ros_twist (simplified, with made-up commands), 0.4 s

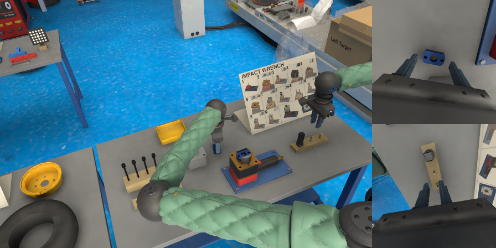R 564 -232 134, 0 0 -100, 98 -19 0, 24. L 789 133 39, 0 0 -100, -87 50 0, 78. Camera 3 675 1035, 66 -33 -67, -52 -85 -9

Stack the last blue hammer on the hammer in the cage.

right_twist: {linear: {x: 0.000, y: 0.000, z: 0.000}, angular: {x: 0.00, y: 0.00, z: 0.00}}
right_gripper: {position: 0.024}
left_twist: {linear: {x: 0.003, y: 0.002, z: -0.053}, angular: {x: 0.01, y: 0.01, z: 0.04}}
left_gripper: {position: 0.078}
